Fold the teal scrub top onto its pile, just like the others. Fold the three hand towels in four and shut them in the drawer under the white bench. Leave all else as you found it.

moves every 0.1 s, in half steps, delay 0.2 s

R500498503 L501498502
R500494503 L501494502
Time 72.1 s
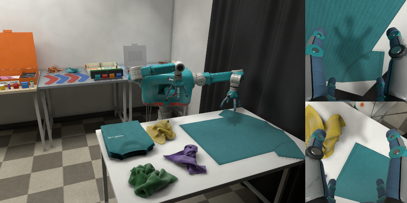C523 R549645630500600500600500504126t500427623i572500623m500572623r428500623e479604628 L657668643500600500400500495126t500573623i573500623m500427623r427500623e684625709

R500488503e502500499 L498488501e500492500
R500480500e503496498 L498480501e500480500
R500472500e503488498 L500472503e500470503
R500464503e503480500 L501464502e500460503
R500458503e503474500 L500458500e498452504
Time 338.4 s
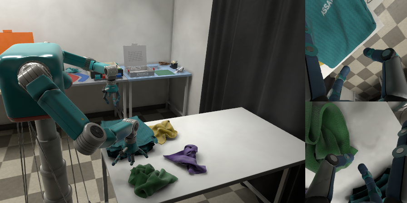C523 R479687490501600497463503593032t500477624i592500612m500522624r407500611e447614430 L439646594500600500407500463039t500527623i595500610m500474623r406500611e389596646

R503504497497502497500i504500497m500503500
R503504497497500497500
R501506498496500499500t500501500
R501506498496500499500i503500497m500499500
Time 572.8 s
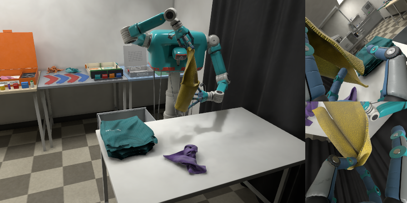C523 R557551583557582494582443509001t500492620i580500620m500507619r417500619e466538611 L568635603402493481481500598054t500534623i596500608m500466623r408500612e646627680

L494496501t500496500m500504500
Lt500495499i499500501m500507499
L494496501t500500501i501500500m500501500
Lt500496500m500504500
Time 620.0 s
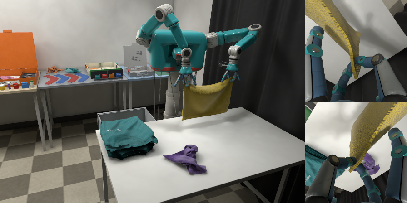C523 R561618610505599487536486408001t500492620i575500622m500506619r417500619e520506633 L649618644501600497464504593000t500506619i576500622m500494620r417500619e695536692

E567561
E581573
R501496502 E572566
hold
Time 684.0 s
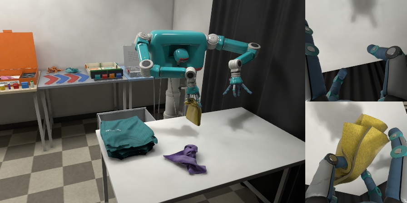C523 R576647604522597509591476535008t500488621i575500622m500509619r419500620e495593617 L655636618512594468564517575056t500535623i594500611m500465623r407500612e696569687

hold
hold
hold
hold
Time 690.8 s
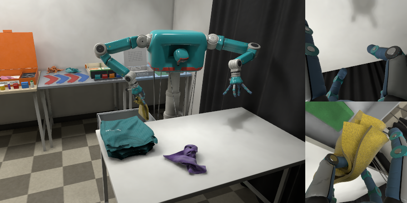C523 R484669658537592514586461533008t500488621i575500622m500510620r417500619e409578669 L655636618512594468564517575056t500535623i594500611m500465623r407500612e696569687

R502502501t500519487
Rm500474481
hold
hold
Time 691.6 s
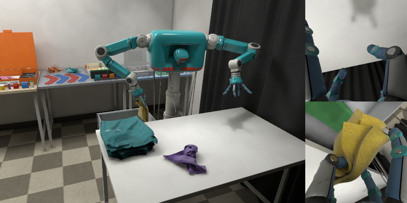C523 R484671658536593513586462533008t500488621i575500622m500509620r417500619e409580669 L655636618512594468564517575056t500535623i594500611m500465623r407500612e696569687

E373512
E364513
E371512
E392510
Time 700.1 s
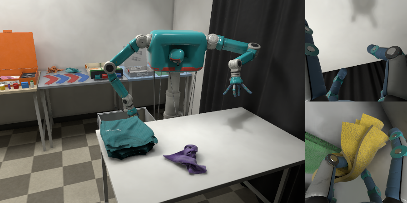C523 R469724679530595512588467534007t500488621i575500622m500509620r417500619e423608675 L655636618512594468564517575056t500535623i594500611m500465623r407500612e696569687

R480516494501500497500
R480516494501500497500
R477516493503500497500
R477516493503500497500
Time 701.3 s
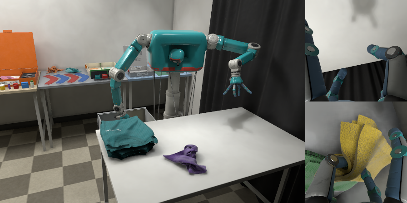C523 R455737673538592514586460532007t500488621i575500622m500509620r417500619e440616655 L655635618512594468564517575056t500535623i594500611m500465623r407500612e696569687

R490512498501500497500e510518522
R491508500501500497500
hold
R498498501
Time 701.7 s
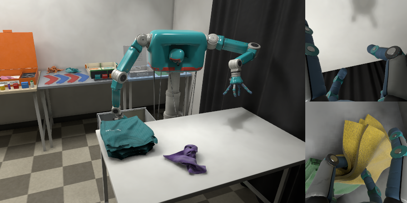C523 R453740672540590515585457532007t500488621i575500622m500509620r417500619e443620659 L655635618512594468564517575056t500535623i594500611m500465623r407500612e696569687

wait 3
Rt500519487i501500500m500475481r498500498
R499498498t500512493i507500496m500484489r494500496
R498498496t500498499i514500492m500502499r493500495
Rt500493502i515500491m500509503r488500491e496500506
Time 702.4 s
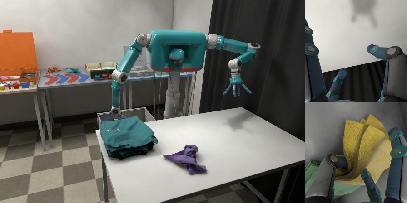C523 R452740672540591515585458532009t500488622i578500620m500510621r416500618e443620659 L655635618512594468564517575056t500535623i594500611m500465623r407500612e696569687

R499498498t500486502i514500491m500517503r491500493
R497498497t500486501i509500493m500517502
Ri506500495m500511501
R498496496t500498500m500503500r497500497e494500507
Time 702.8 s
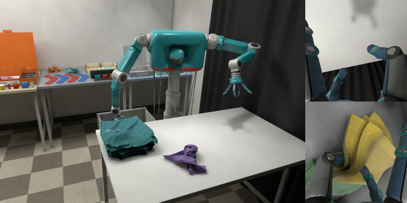C523 R452740671540590515585457532038t500474623i594500610m500525623r406500611e443620660 L655635618512594468564517575056t500535623i594500611m500465623r407500612e696569687

R496498495t500502500i503500497r498500498e492500508
R489498496i502500498e496500506
R485498496499500503500i502500498m500499500r497500497e498502505
R477498493r497500497e499502507
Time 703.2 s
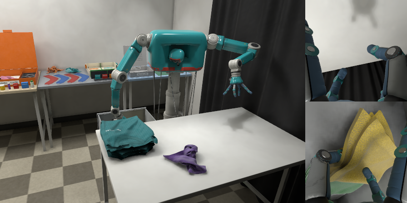C523 R451740670540591515585457532039t500474623i595500610m500526623r406500611e442620661 L655636618512594468564517575056t500535623i594500611m500465623r407500612e696569687

R471500489499500503500
R470500487498500505500r498500498
R468498488497500508500
R466496487497500508500
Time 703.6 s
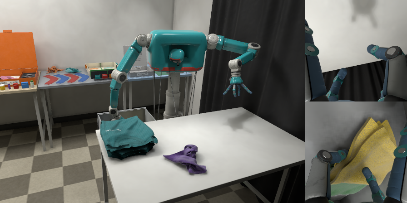C523 R446740668537592514586460532038t500474623i595500610m500526623r406500610e442620662 L655636618512594468564517575056t500535623i594500611m500465623r407500612e696569687

R468494486495500509500
R471490489496500511500
R477480488496500511500r498500498
R485470487496500511500
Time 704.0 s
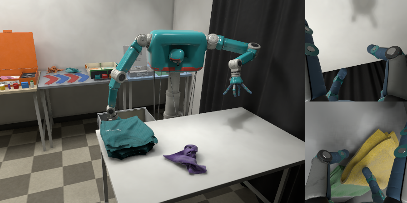C523 R438739665531594512588467534038t500474623i595500610m500526623r406500611e439619661 L655635618512594468564517575056t500535623i594500611m500465623r407500612e696569687

R492466491497500508500
R496464491499500507500r498500498
R501462493498500505500
R502462490498500505500
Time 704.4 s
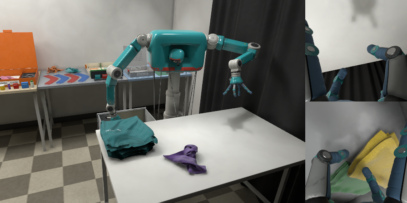C523 R436733663524596510590474534038t500474623i595500610m500526623r407500612e432609656 L655635618512594468564517575056t500535623i594500611m500465623r407500612e696569687

R503464492r498500498
R505464491499498503500
R506464493499500503500r496500496
R505464491499500503500
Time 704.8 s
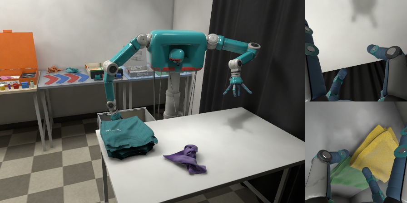C523 R437725661521597509591477535038t500474623i595500610m500526623r409500613e426601654 L655635618512594468564517575056t500535623i594500611m500465623r407500612e696569687

R504464489499500503500
R505464491499500503500
R507464491499500503500
R507466491499500503500
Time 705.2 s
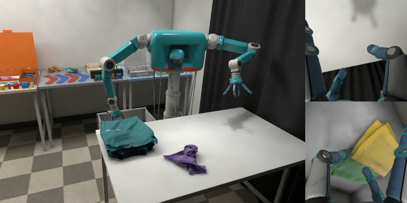C523 R438718658519598508591479535038t500474623i595500610m500526623r408500612e422594652 L655635618512594468564517575056t500535623i594500611m500465623r407500612e696569687

R507464491
R506464493499500503500t500496500m500504500
R505466491496500502500t500494500m500506500
R507464491
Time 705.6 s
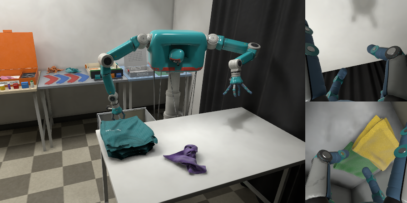C523 R439711656517598507592481535039t500474623i595500610m500526623r408500612e419587651 L655635618512594468564517575056t500535623i594500611m500465623r407500612e696569687

R508464494498500501500
R508464494496500500500
R510466493
R508466494496502500500
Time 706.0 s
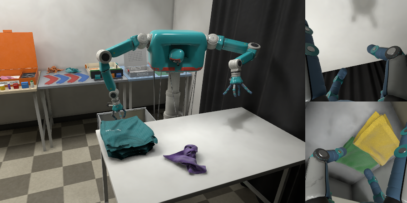C523 R441703654517598504592483536050t500468623i595500610m500532623r408500612e416581653 L655636618512594468564517575056t500535623i594500611m500465623r407500612e696569687

R512464493496502500500
R511464495496500500500
R513466494496500500500
R512466497496500500500
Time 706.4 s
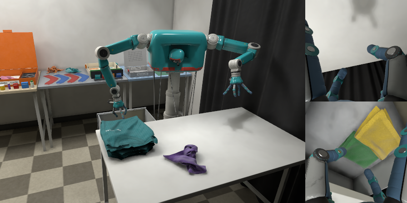C523 R444696653517599501592484536050t500468623i595500610m500532623r408500612e413575655 L655635618512594468564517575056t500535623i594500611m500465623r407500612e696569687

R512468497
R509472496497500499500
R507480497497500499500
R506486499497500499500
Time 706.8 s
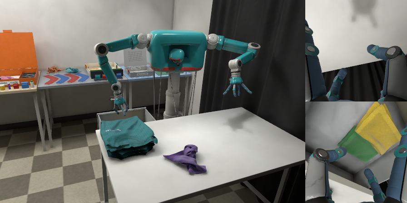C523 R446690652517599498592485536050t500468623i595500610m500532623r408500612e411570656 L655635618512594468564517575056t500535623i594500611m500465623r407500612e696569687

hold
hold
hold
R509488500499504498500t500495500m500505500
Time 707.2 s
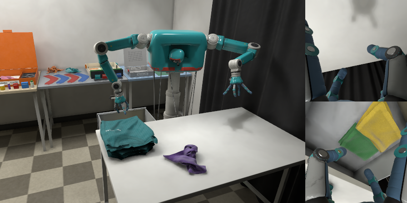C523 R447688651517598497592485536050t500468623i595500610m500532623r408500612e411569657 L655635618512594468564517575056t500535623i594500611m500465623r407500612e696569687

R520476500501508497500
R531464497500512496500
R543456494499516494500
R555448491499520494500
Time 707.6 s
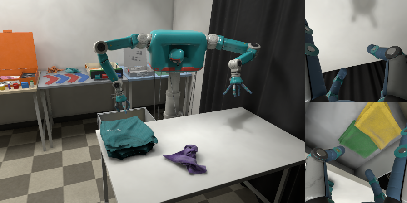C523 R452683651520598496594482530059t500463623i595500610m500536623r408500612e410567658 L655635618512594468564517575056t500535623i594500611m500465623r407500612e696569687

R562444486500524491500t500496500m500504500
R566444482500526491500t500495500m500505500
R570448480499526492500
R571452478497528493500
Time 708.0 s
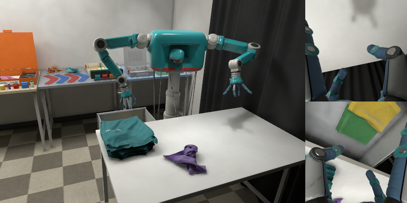C523 R466672647524597492596477513066t500460623i595500610m500540623r408500612e409563660 L655635618512594468564517575056t500535623i594500611m500465623r407500612e696569687

R573456472496528491500
R571460469494528492500
R573462466495528493500e516532471
R574464464497528493500e522536464
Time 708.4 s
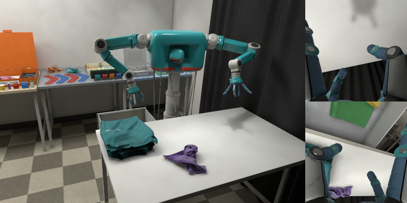C523 R479664642527595484596472496069t500459623i595500610m500541623r408500612e410567658 L655635618512594468564517575056t500535623i594500611m500465623r407500612e696569687

R574466459495528493500e524542461
R570468456495530493500
R570468454494530492500
R569470453496528491500
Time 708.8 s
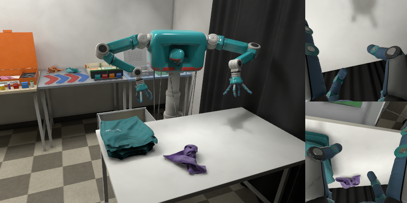C523 R497656632527593474590466474069t500459623i595500610m500541623r408500612e416575650 L655636618512594468564517575056t500535623i594500611m500465623r407500612e696569687

R566472452496528491500
R565472450496528491500
R565472448496528491500
R563474444498528490500
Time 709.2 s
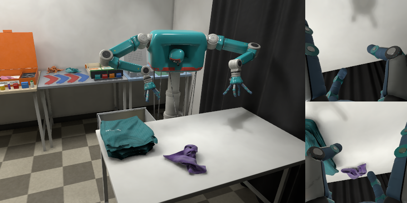C523 R511650621527590466580459457069t500459623i595500610m500541623r408500612e425585641 L655635618512594468564517575056t500535623i594500611m500465623r407500612e696569687

R562474442498528490500e558526457
R561476441496528491500e560522458
R561478439496526491500
R558480438497528488500
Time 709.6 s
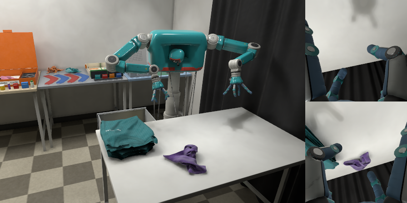C523 R523646609526588459568454444069t500459623i595500610m500541623r408500612e438591632 L655635618512594468564517575056t500535623i594500611m500465623r407500612e696569687

R554484435497528488500
R553488431498524490500
R552492429499520492500
R549492428499518492500
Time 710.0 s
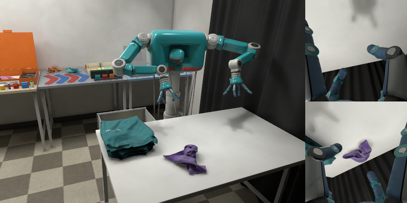C523 R535643595524585453552448432069t500459623i595500610m500541623r408500612e451596626 L655635618512594468564517575056t500535623i594500611m500465623r407500612e696569687

R548492429499518492500
R546492425497516493500e558496477
R544494426497514493500e558492477
R538494433499514494500
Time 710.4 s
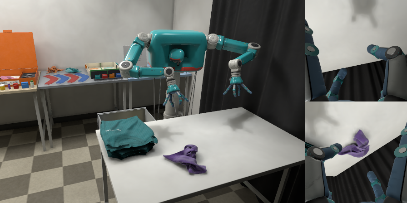C523 R546642579522583449540445427069t500459623i595500610m500541623r408500612e464596621 L655635618512594468564517575056t500535623i594500611m500465623r407500612e696569687

R532496443499512494500
R523496457498510496500
R515496469498506496500
R508496483
